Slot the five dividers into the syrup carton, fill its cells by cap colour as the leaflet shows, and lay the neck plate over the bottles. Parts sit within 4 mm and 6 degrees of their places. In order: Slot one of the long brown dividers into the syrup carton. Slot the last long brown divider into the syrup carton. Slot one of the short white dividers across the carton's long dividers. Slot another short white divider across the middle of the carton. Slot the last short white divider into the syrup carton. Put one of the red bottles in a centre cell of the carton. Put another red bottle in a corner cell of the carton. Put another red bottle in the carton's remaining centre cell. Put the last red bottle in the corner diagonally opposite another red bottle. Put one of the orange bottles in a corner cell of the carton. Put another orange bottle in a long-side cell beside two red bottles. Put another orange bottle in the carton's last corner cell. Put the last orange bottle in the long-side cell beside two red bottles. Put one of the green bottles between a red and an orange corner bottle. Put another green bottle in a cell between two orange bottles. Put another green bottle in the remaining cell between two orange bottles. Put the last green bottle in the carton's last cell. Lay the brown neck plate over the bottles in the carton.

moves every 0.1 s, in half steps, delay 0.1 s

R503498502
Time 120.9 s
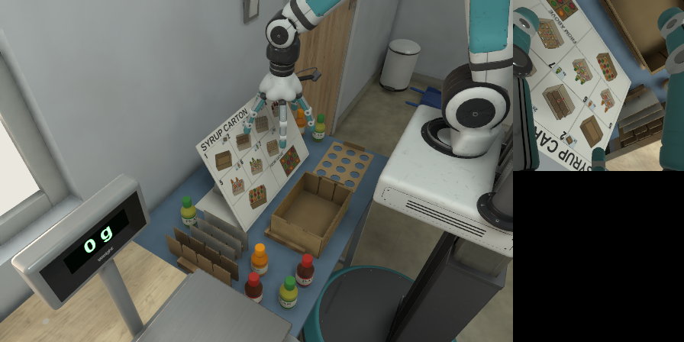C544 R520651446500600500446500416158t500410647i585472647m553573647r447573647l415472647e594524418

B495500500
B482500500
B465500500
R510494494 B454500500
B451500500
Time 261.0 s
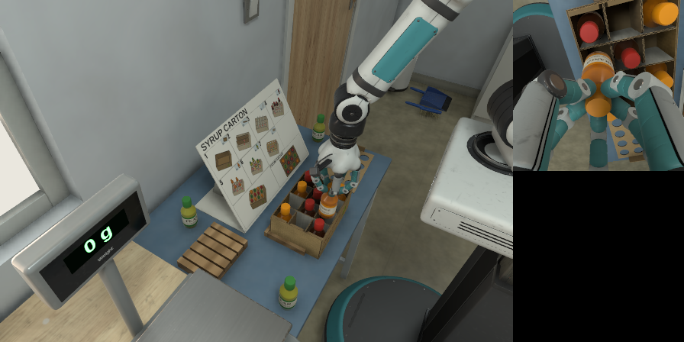C544 R553674408500600500516500599019t500482646i517495645m510514646r490514646l483495646e608526400

R503500499
R501508498501500498500
R501518498
R501524498
R502528501
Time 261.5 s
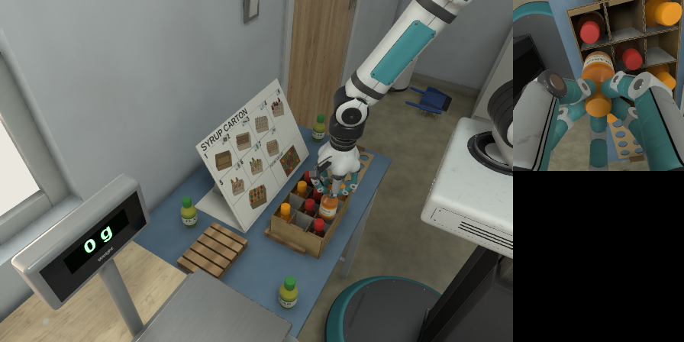C544 R554676408500600500516500599019t500482646i517495645m510514646r490514646l483495646e606527400

R503542502
R502558501
R502562501
R502556501i472509481m481473476r518478481
R504542500
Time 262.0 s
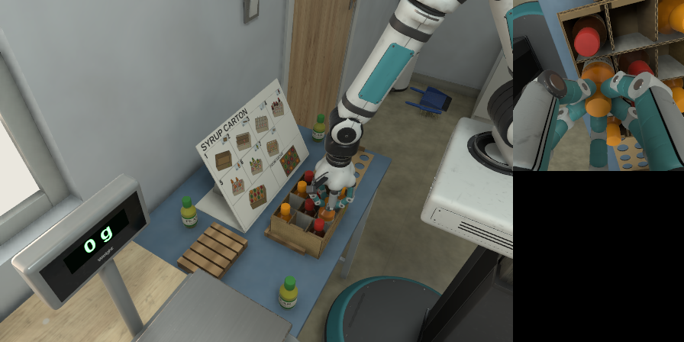C544 R553689408501600500516500599019t500482646i517495645m510514646r490514646l483495646e593533402

R504530500t500517490i478507486m485479483r514483486l523509484
R503514499t500506497i492502496m494492495r505494496l508503496
Rt500499500i500500499m500500501r499500500l500499500
Ri501500500m501500500
R502498501500498500500t500499500r500500499l500500499
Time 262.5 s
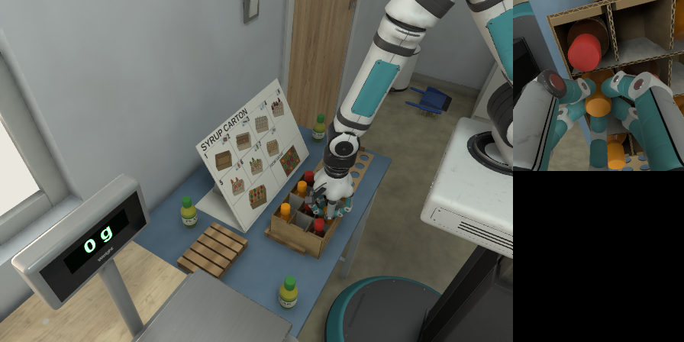C544 R554697408500600500516500599022t500481646i518494646m511515647r489516646l482494646e586538403

Ri500500499m500500499r500500499l500500499
Rt500499499i501500499m500500499r500501499l499500499
hold
hold
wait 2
R502478501i499500500
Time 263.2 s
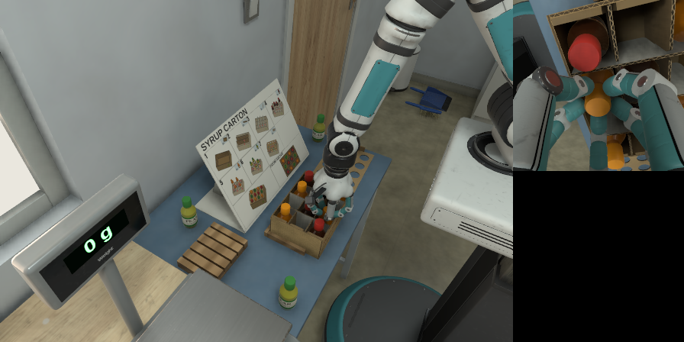C544 R553697408501600500515500599025t500479645i520494645m511516646r488517645l480493646e586538403

R503460499
R500458496500496500500
R495468485500490500500t500499500i502499500m502503500r499501500l498500500
R478470462500482500500t500498501i503499501m503503500r498502501l498499501
R464472439500478500500t500497501i503499501l498499501
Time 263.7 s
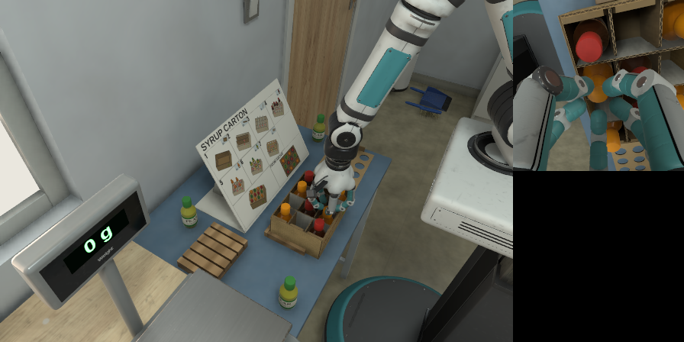C544 R553689406500600500512500599025t500479645i519494645m512516646r488517645l480493646e593533401

R452480423500476500500i503499501l498499501
R448492414500476500500r499501501
R447504412497476501500
R447510412497478501500
R449512413497478501500
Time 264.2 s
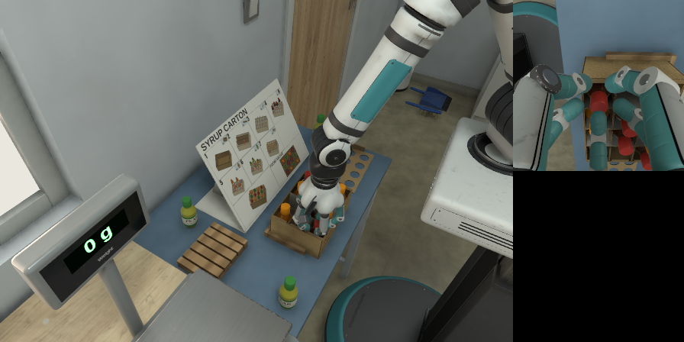C544 R540686386500600501490499599032t500476646i523493646m514519646r486519647l477492647e590535391

R452514412499478502500
R455516411499478502500
R460514414498478499500
R469510431497482501500
R480506451499486502500
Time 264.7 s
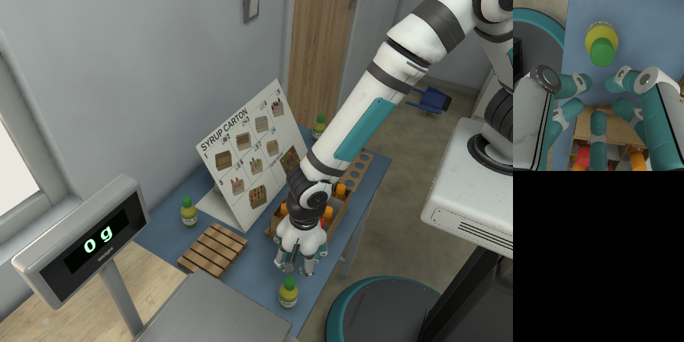C544 R527690362501600501470499595032t500476646i523493646m514519646r486519647l477492647e582543378

R492502477499492502500
R500498493
hold
hold
R502512501
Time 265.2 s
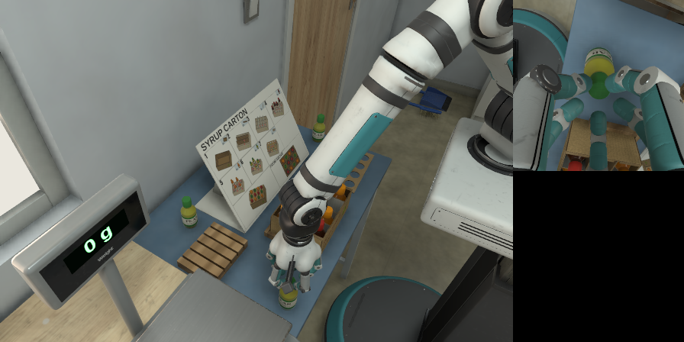C544 R524691355500600500464500593032t500476646i523493646m514519646r486519647l477492647e580545375

R501526503
R501532503
R502528501
R503516499
hold
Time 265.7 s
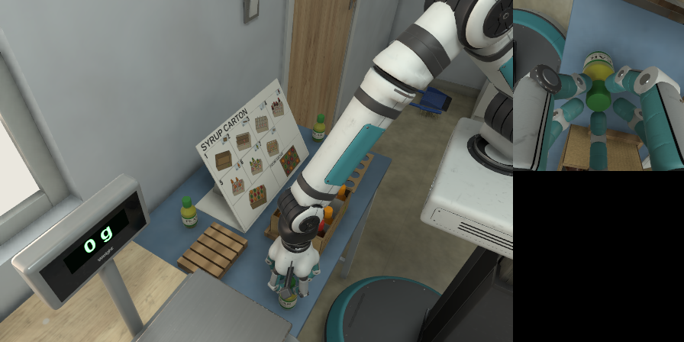C544 R524697355500600500464500593032t500476646i523493646m514519646r486519647l477492647e577549374

hold
R503498502t500501500i499500500m499500500r501498500l502501500
Rt500504500i496501500m497497500r503496500l505502500
Rr503496500
Rt500504500i496501500m498497500r504495499l505502499
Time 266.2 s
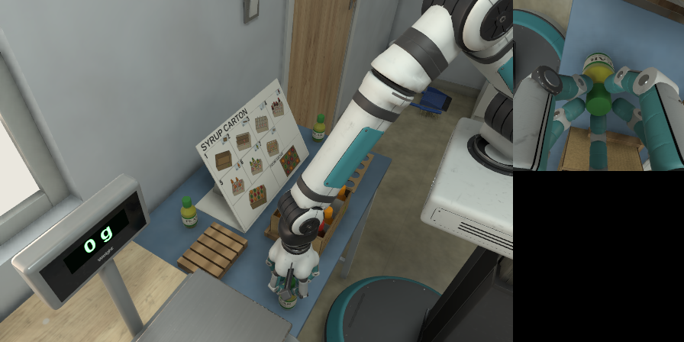C544 R524698355500600500464500593028t500478646i521493646m513518646r487517647l480493647e576550374

Rt500504500i496501500m498496500r504495500l505502500
Rt500505500i495501500m497496500r501499500l501500500
Rt500504498i494502497m496495497r504494496l507502497
Rt500512492i482506489m489485489r512483487l519506488
Rt500519487i474509481m484478481r518476479l528509480
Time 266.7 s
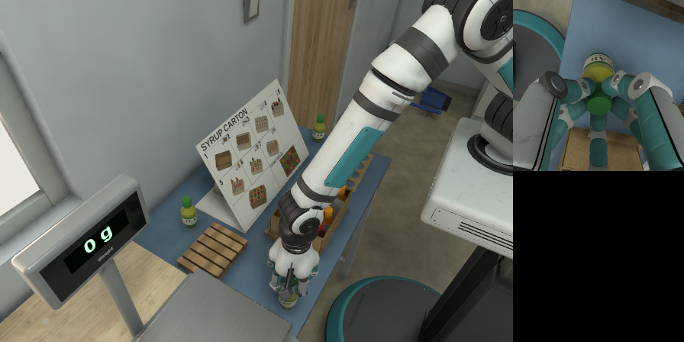C544 R524698355500600500464500593022t500481647i518494647m511515647r489515647l482494647e577549374

Rt500515491i479507486m487483486r514481485l522508485
Rm488483487
hold
Rl521507486
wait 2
R503474506500498500500
R505450519500492500500
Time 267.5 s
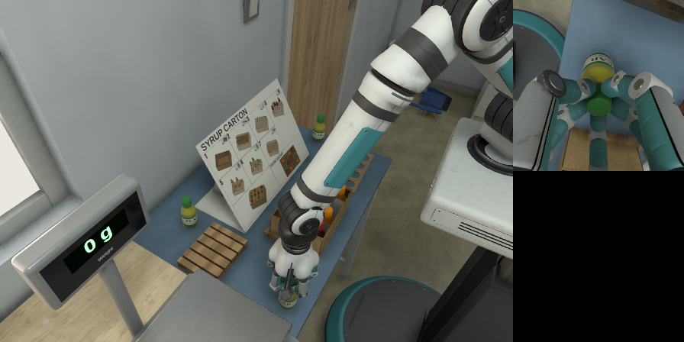C544 R524698355500600500464500593020t500482646i517494646m510515646r489514646l483494646e576550374

R511432545499486502500
R518430573500480500500t500515491i478507486m487482486r515480485l523508485
R520432588500476500500t500517489i476508483m485480483r516478482l525509482
R524438595500474500500t500519488i473508481m484477481r518476480l528510480
R526446598501474498500t500520487i472509479m483476480r519475478l529510478
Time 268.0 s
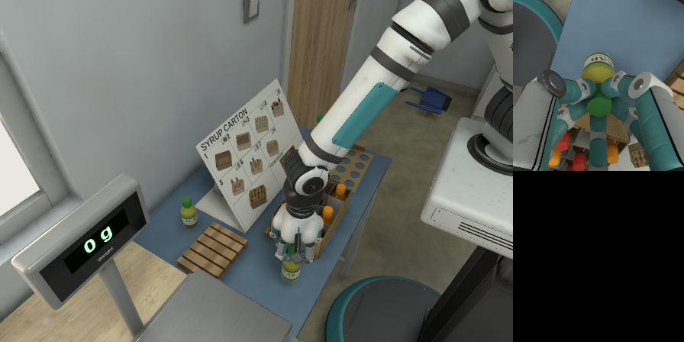C544 R526683369499600500451500587019t500482645i517494646m510515646r490514646l483495646e587538384

R527452601501472498500
R530466603501468498500
R531480601502466501500
R529498582502472501500
R522508557503478499500
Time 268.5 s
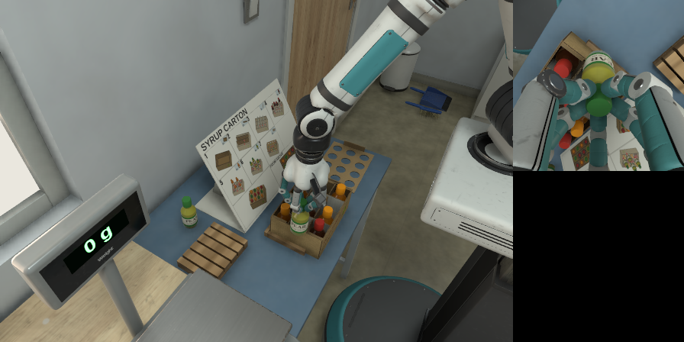C544 R533672396500600499429501570019t500482645i517495646m510514645r490514646l484495646e597530396

R512508530
hold
R503498502500500500500
hold
hold
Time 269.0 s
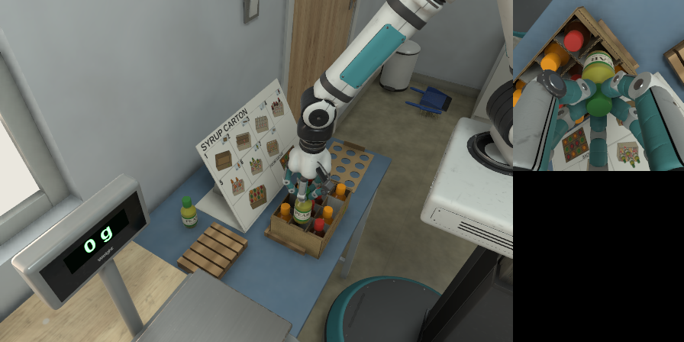C544 R536674404500600500422500563019t500482645i517495646m510514645r490514646l484495646e598530399

R503508499502500501500
R503516499503500502500
R504522500
R504526500
R502542501
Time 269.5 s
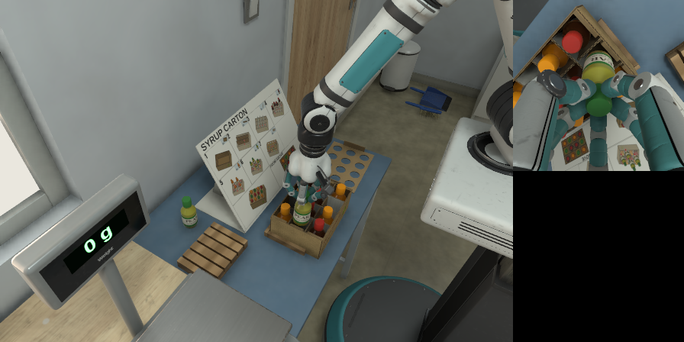C544 R536677404500600501422499563019t500482645i517495646m510514645r490514646l484495646e595532399

R502558501
R503564499
R504560500502500501500
R504546500
R503530499t500515492i478507486m486482486r514480485l523508485
